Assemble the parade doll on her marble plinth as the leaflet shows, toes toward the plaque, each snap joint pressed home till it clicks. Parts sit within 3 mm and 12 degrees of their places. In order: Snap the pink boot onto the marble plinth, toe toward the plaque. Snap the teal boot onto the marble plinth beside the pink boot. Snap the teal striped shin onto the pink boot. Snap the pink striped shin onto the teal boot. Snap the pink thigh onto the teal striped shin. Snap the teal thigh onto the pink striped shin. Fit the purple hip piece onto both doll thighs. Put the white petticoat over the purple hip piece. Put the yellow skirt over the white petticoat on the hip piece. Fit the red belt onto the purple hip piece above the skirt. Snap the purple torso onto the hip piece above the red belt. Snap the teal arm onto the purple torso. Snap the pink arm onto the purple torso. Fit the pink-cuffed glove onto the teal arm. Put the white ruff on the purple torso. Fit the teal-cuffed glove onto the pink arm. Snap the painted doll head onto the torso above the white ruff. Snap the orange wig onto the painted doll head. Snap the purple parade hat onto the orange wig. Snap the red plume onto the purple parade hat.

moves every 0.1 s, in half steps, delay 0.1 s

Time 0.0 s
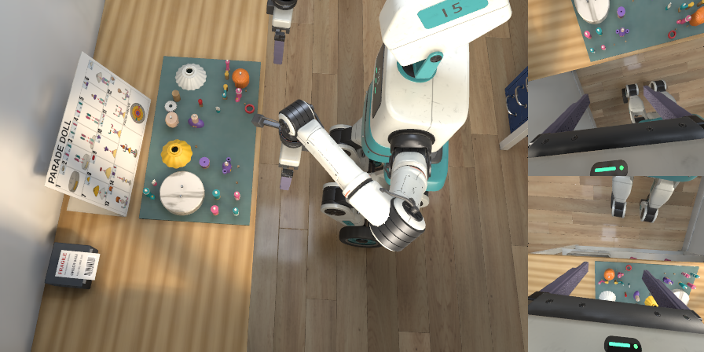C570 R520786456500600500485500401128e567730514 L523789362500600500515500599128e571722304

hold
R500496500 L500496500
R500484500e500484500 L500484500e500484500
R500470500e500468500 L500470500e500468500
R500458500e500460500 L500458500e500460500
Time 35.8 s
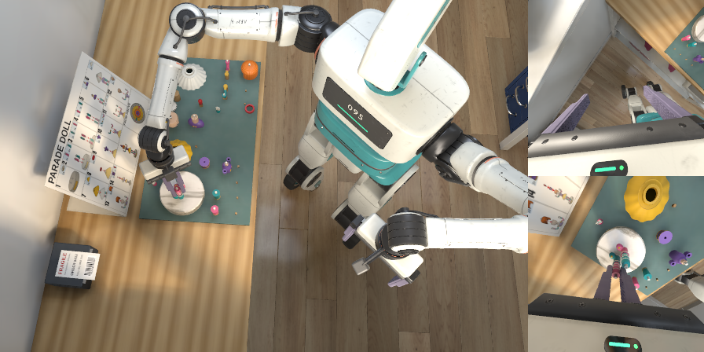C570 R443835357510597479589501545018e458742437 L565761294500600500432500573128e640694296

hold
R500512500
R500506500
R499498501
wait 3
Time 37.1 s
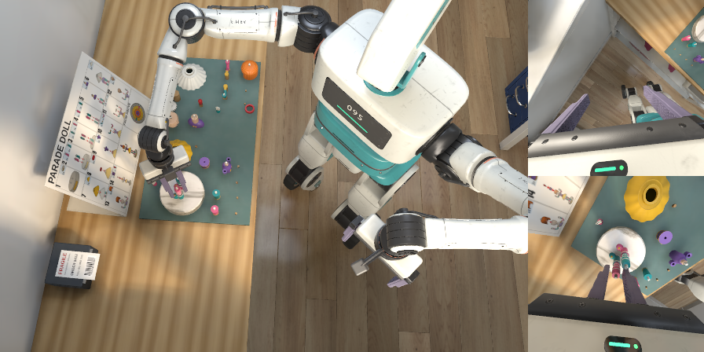C570 R443835357510597479589500545031e458742437 L565761294500600500432500573128e640694296

R500486500
R500472500
R504448499500496500500
R510434496503492500500
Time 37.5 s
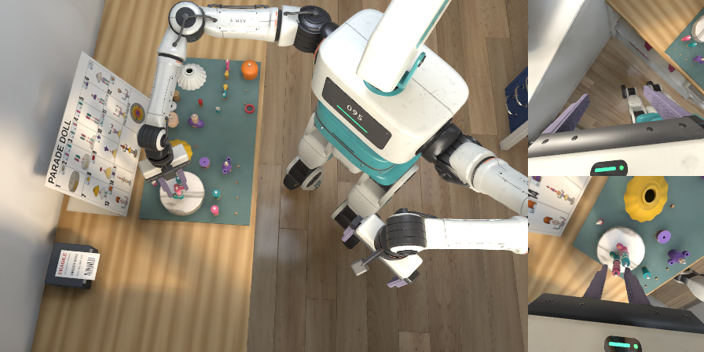C570 R443831357510597479589500545040e458739438 L565761294500600500432500573128e640694296

R533454486504484502500
R557492477506474503500
R576532470508456506500
R583560466511444509500
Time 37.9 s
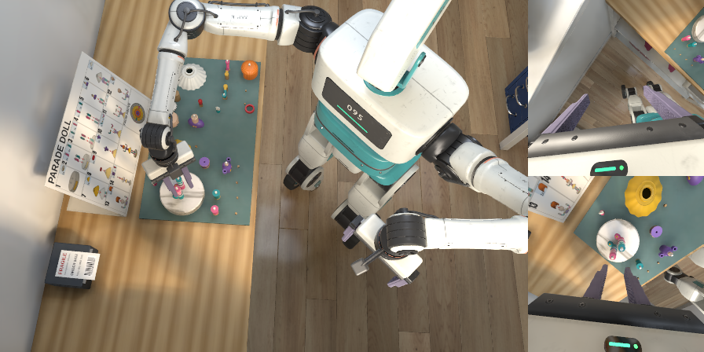C570 R452824353511598484581501559040e459736432 L565761294500600500432500573128e640694296

R578566469510452507500e507514425
R565560473505466506500
R543544482503480503500
R523528492500492500500
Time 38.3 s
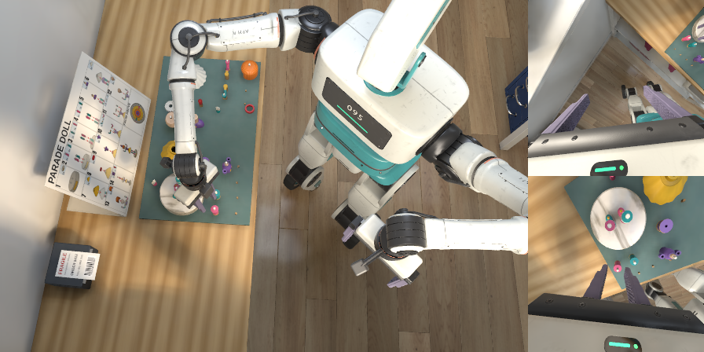C570 R468838347509599494557500582040e461740418 L565761294500600500432500573128e640694296

R509514497
hold
R501500499500498500500
hold
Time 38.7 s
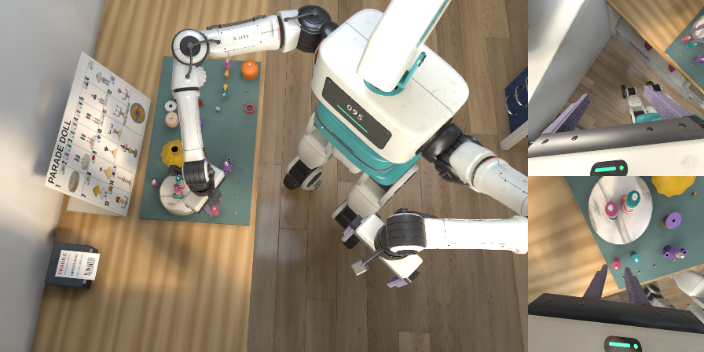C570 R470841346509599494555500583040e461741418 L565761294500600500432500573128e640694296

hold
hold
R499508501499502501500
R499520501
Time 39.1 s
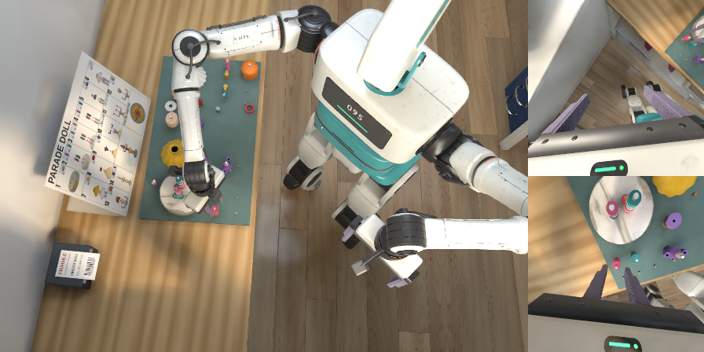C570 R470841346509599494555500583040e461741418 L565761294500600500432500573128e640694296

R499532501
R500540500
R500534500
R500522500500500500460
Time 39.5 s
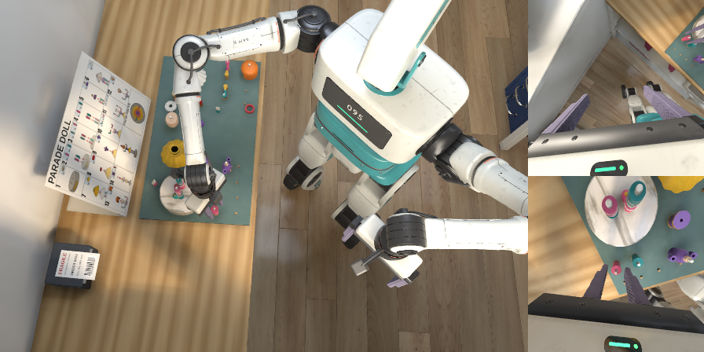C570 R470849346509599494555500583040e461745416 L565761294500600500432500573128e640694296

R499510499
R500504500
hold
hold
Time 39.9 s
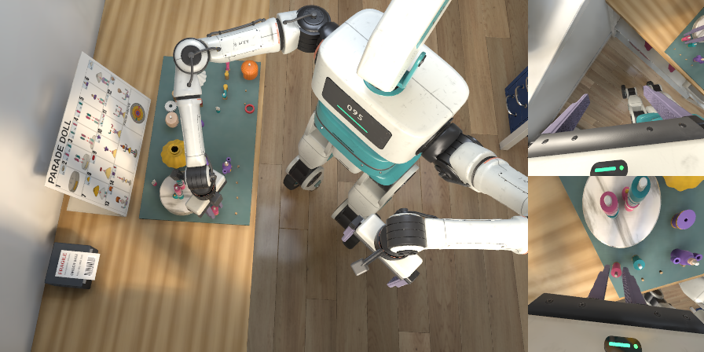C570 R470850346509599494555500583023e461746416 L565761294500600500432500573128e640694296

hold
R500498500
R500488500
R499476501
R487464509
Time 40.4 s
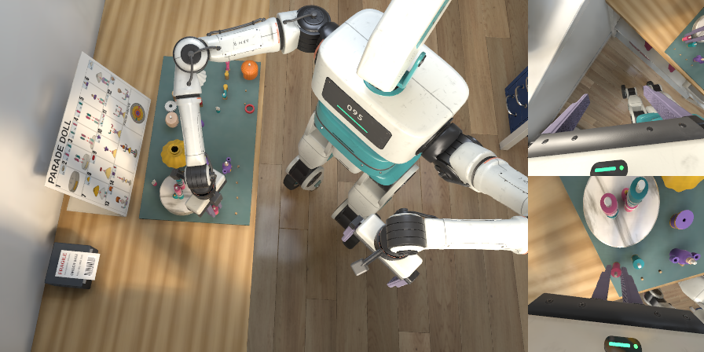C570 R470848346509599494555501583022e461745417 L565761294500600500432500573128e640694296

R472454520
R456440532
R443426542
R437420547
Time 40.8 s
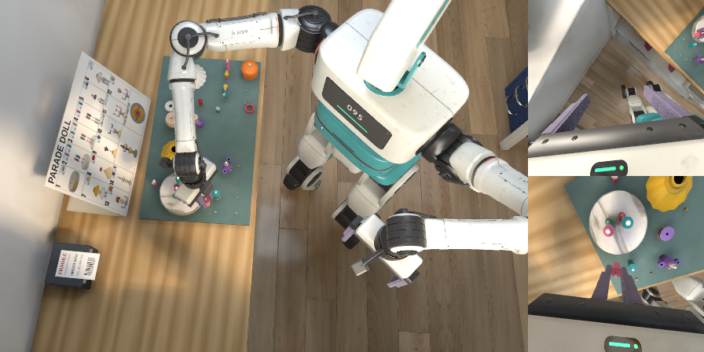C570 R461834353509599493555501583022e459739427 L565761294500600500432500573128e640694296

R437422547
R442430543
R451444538e503476533
R467466526501502501500
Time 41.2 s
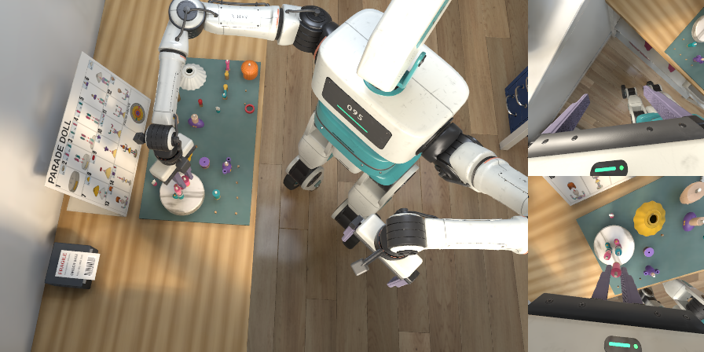C570 R448819363509599493555501583022e459733438 L565761294500600500432500573128e640694296

R480486513
R491496505
hold
R500500500
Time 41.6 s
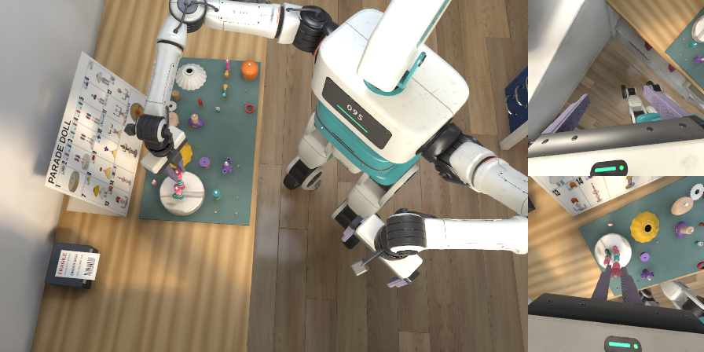C570 R445817364508599494556501583022e459732439 L565761294500600500432500573128e640694296

hold
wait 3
R494508503
R491516505
R493520504
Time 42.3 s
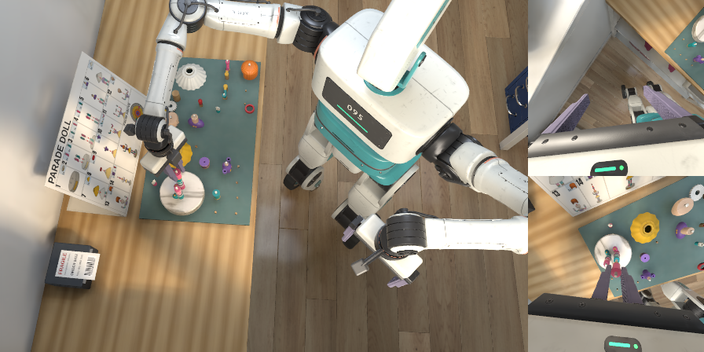C570 R444819365508599494556500583022e459733439 L565761294500600500432500573128e640694296

R496520501
R497518500
R500516500
R500516500
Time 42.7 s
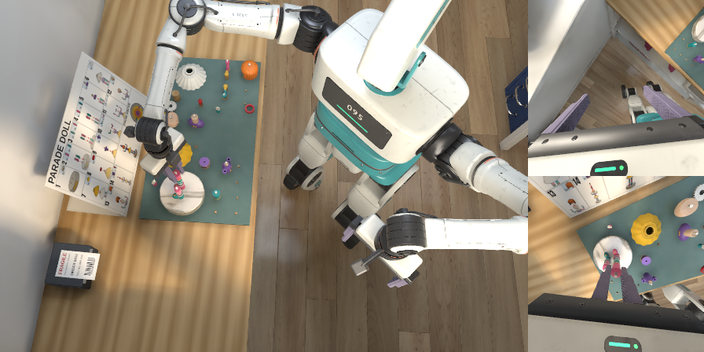C570 R444822365508599494556501583022e459735439 L565761294500600500432500573128e640694296

R500514500
R500514500
hold
hold
R501506501
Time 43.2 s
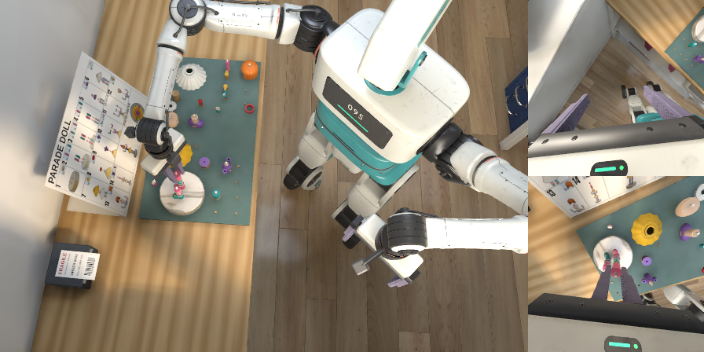C570 R444823365508599494556501583022e459735438 L565761294500600500432500573128e640694296

R501500501
R500498500
hold
R500498500
hold
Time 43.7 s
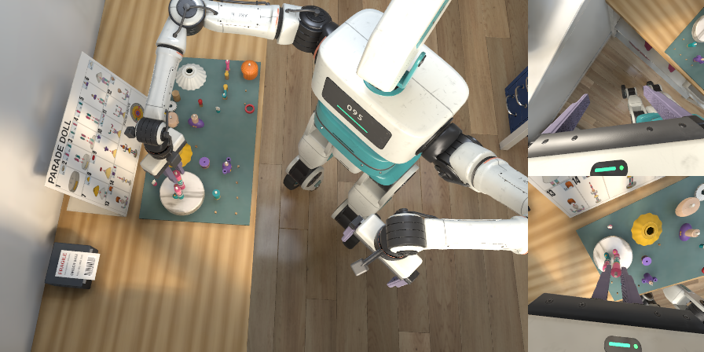C570 R444823365508599493556501583022e459735439 L565761294500600500432500573128e640694296

hold
R500500500
R500502500501500499513
hold
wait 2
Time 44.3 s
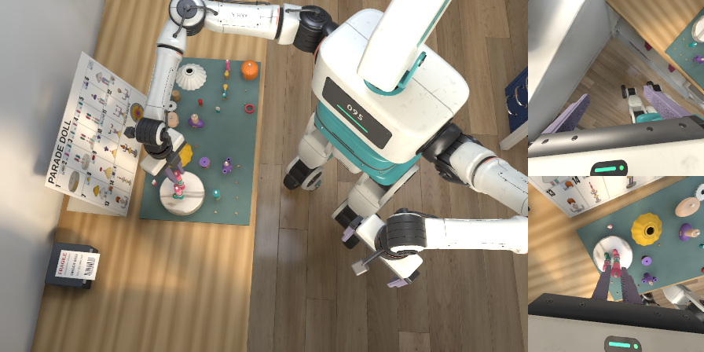C570 R444823365509599494556500583036e459735438 L565761294500600500432500573128e640694296

R500500500500500500505
R500488500
R501474501
R510460499500498500500
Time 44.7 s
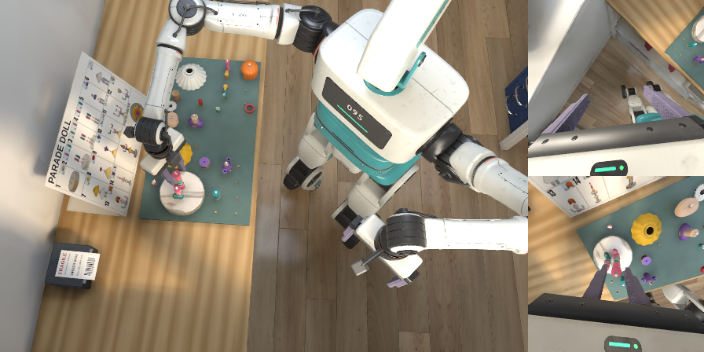C570 R444820365508599494556501583041e459734439 L565761294500600500432500573128e640694296

R526460495500494500500
R550492489500488500500
R573532484501484499500
R586562480501476499500e498508472
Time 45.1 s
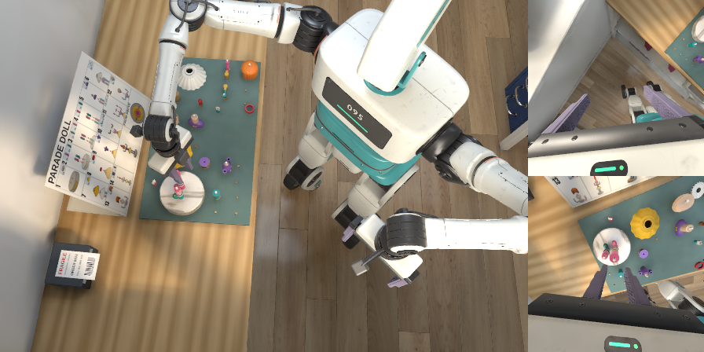C570 R454819363509599495549500587041e459733439 L565761294500600500432500573128e640694296

R586578480501470499500e497520462
R571580486500476500500e497528462
R553576489499484499500
R527556494
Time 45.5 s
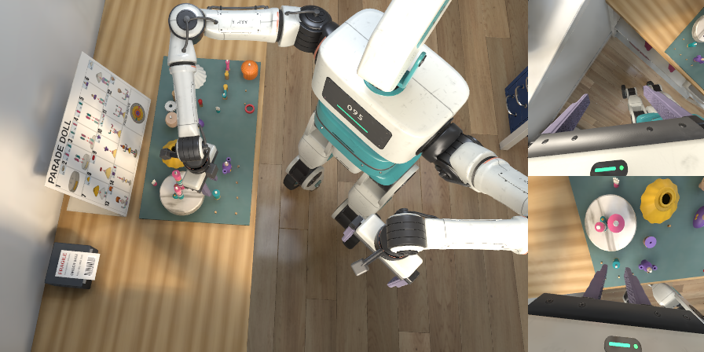C570 R470836360510599497532500595041e459738430 L565761294500600500432500573128e640694296

R509536497500498500500
R500516500
hold
R499502501
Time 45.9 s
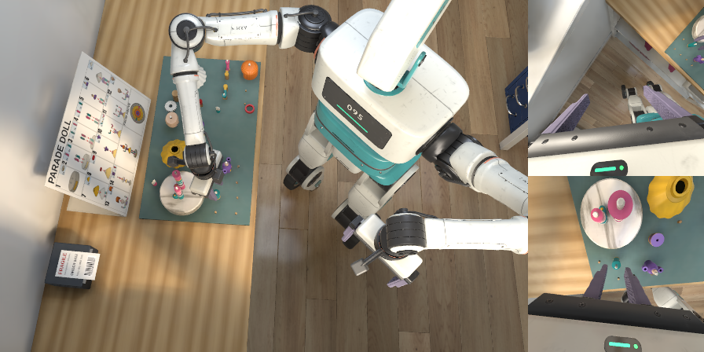C570 R471840359510599497532500595041e459740429 L565761294500600500432500573128e640694296

hold
R500500500
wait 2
R500508500
R500518500
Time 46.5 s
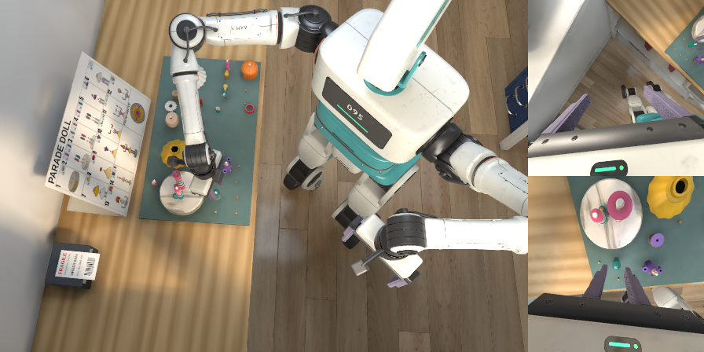C570 R471841359510599497532500595041e459741428 L565761294500600500432500573128e640694296

R499532501
R499540499
R500534500
R500522500499500501460
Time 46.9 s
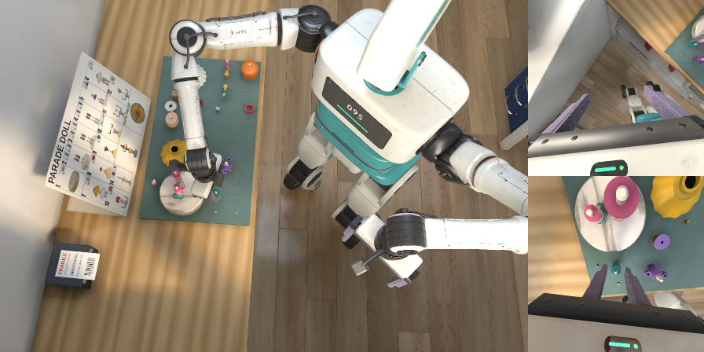C570 R471849359510599497531499595041e459744427 L565761294500600500432500573128e640694296

hold
hold
hold
R500500500
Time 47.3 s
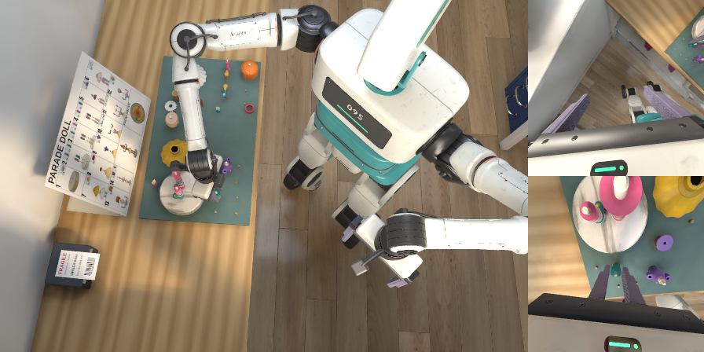C570 R471850359510599497531500595023e459745427 L565761294500600500432500573128e640694296

hold
R500498500
R500490500
R497476500
R490460498500506500500
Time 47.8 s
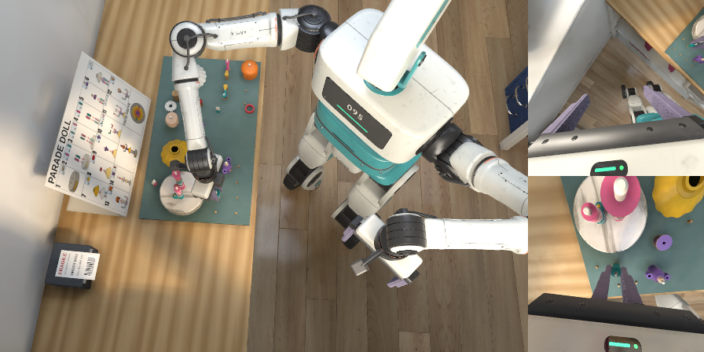C570 R471847359509599496532500595022e459744427 L565761294500600500432500573128e640694296

R479446498500516497500
R459432497501536499500
R439426494500556500500
R432428492500568500500e504462519
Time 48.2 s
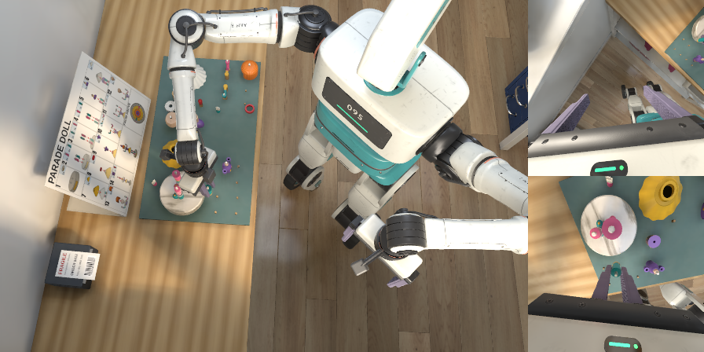C570 R462833358509599494556500583022e459738432 L565761294500600500432500573128e640694296

R434432493500572500500
R438436495500562500500
R444444492500544500500
R459464494501526499500
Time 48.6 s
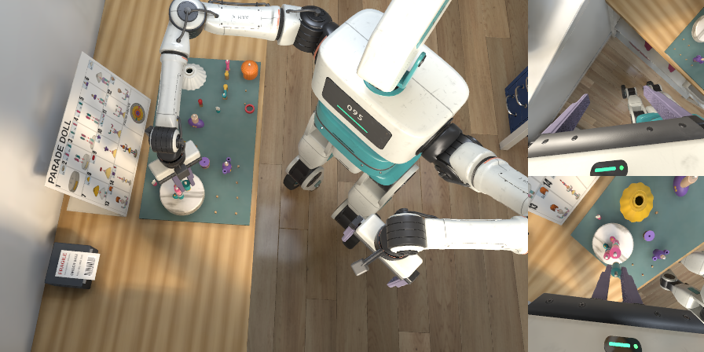C570 R448819357506599490587500549022e460732434 L565761294500600500432500573128e640694296

R476484498501512501500
R489496500
hold
hold
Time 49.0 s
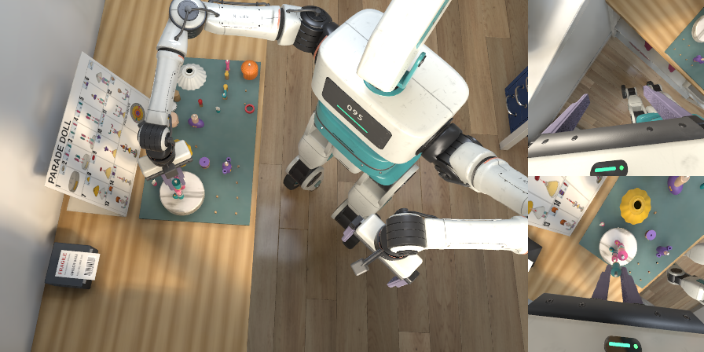C570 R445817357504599490590500545022e460731434 L565761294500600500432500573128e640694296

hold
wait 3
R494508503
R490514504
R491518503
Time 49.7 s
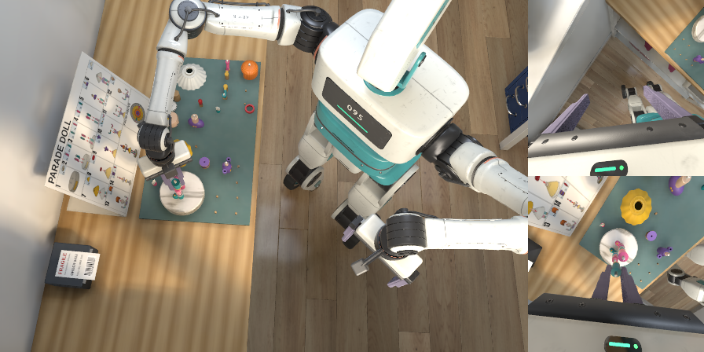C570 R444818357505599490589500545022e460732434 L565761294500600500432500573128e640694296

R496520501
R497520500500500500500
R500518500
R500516500
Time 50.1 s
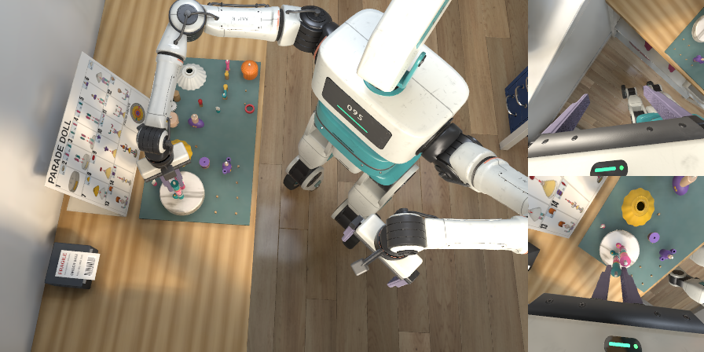C570 R443822357505599490590500545022e459734433 L565761294500600500432500573128e640694296

R500514500
R500514500
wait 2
R501506501
R500500503
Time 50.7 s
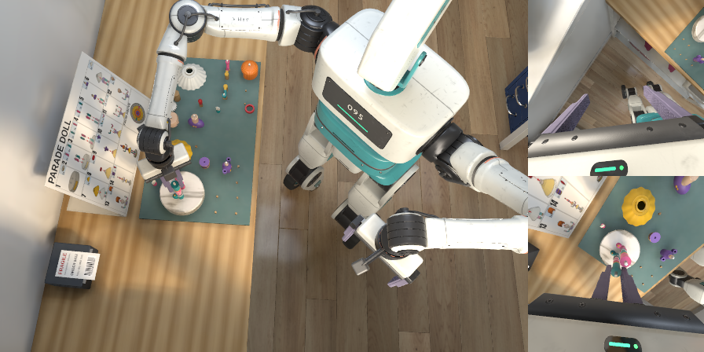C570 R443823357505599490590500545022e459734433 L565761294500600500432500573128e640694296

R501498501
R500498500
hold
hold
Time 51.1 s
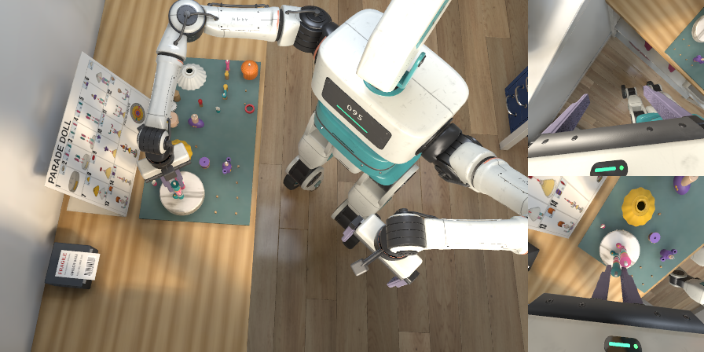C570 R443823357505599490590500545022e459734433 L565761294500600500432500573128e640694296

R500500500
R500502500500500500513
hold
hold
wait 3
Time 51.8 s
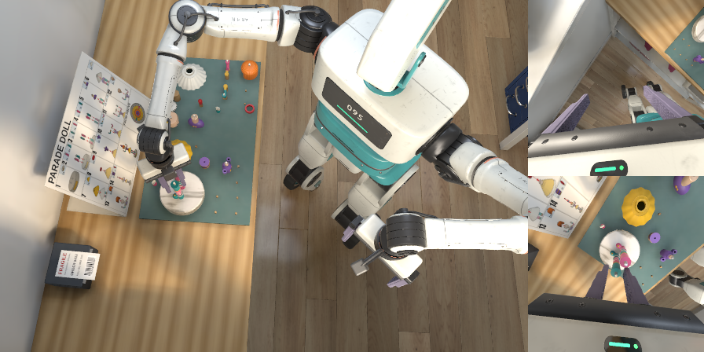C570 R443823357505599490590500545035e459734433 L565761294500600500432500573128e640694296

R500498500500500500503
R500486500
R500470500
R503446506500494500500
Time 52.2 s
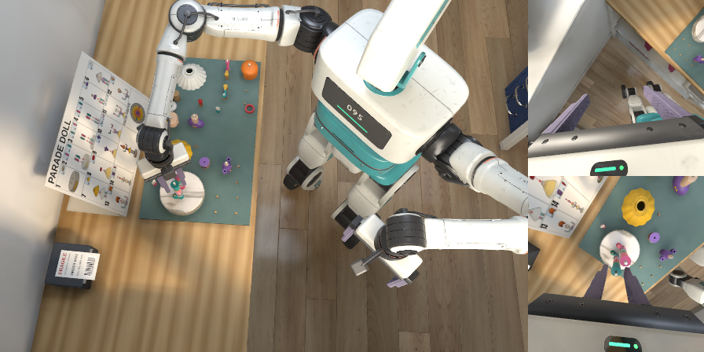C570 R443820357505599490590500545038e459733433 L565761294500600500432500573128e640694296

R504432516499486499500
R507452546499476499500
R509486580499462499500
R513518600497442497500e507514587
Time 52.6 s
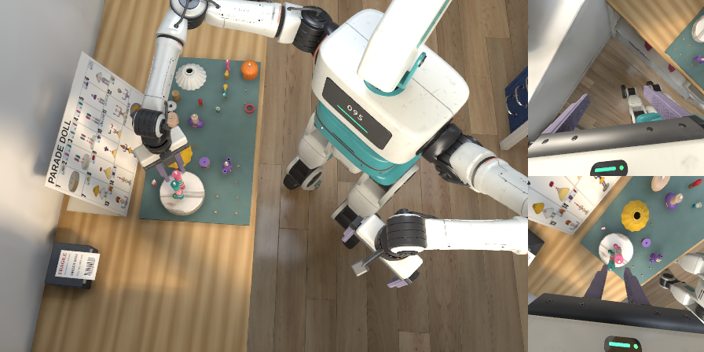C570 R444810367507599490579500561038e460730445 L565761294500600500432500573128e640694296

R516540605497426494500
R515548598497418494500
R514546591497416494500
R512544590499414493500
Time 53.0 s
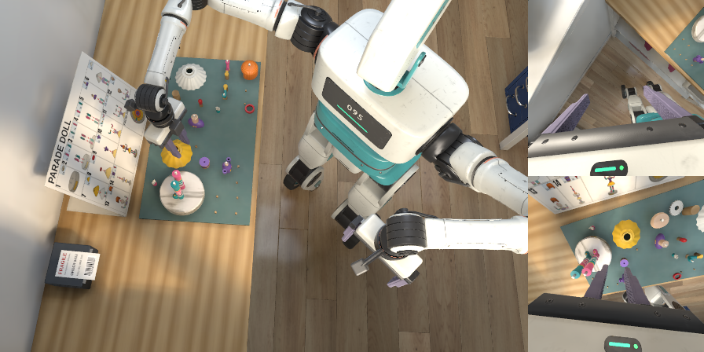C570 R447819389516599494531501595038e463737462 L565761294500600500432500573128e640694296

R512546592502414493500
R513550600500416494500
R513552608500424494500e522518550
R512552601502440496500
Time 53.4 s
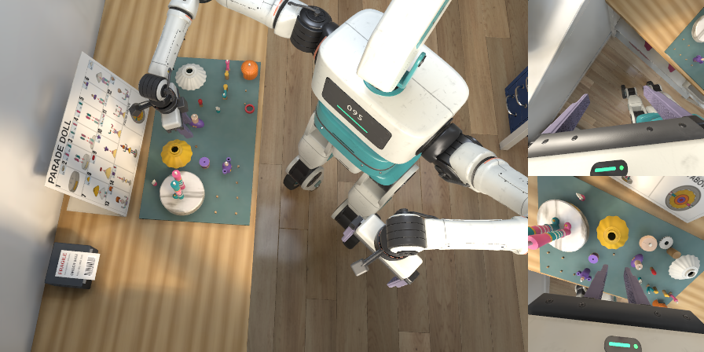C570 R450830412520598506469500595038e467742472 L565761294500600500432500573128e640694296

R510546584503458497500
R506536557501474499500
R503522530500488500500
R501512513500496500500
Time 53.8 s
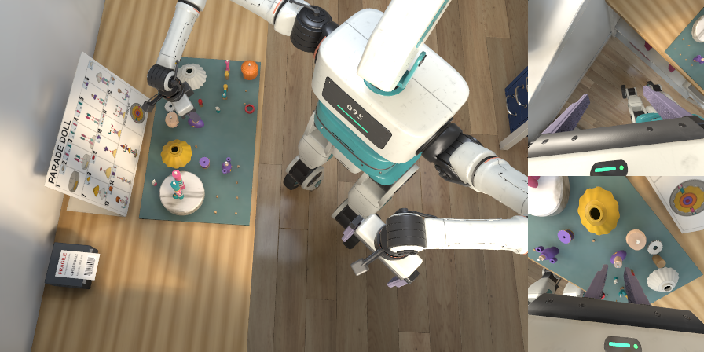C570 R452838425520597511449500586038e471745479 L565761294500600500432500573128e640694296

hold
hold
hold
hold
R500508497501504501500
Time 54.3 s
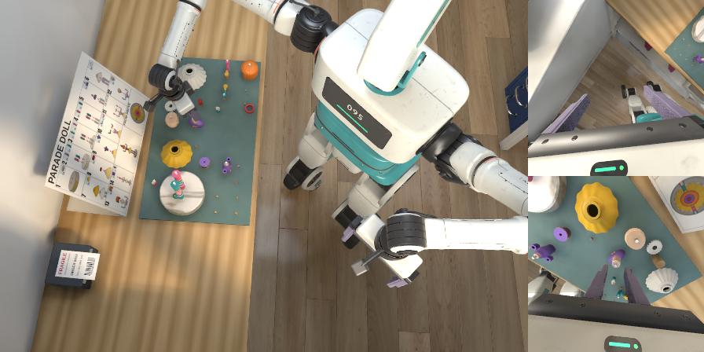C570 R452839425520597511448500586038e471745479 L565761294500600500432500573128e640694296

R499520496501506501500
R499534499
R500542500
R500536500
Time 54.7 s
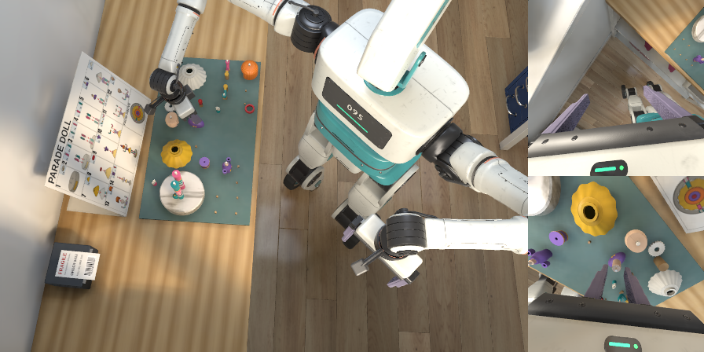C570 R452846425520597512451500587038e469746477 L565761294500600500432500573128e640694296

R500522500500500500462
R499510501
R500504500
hold
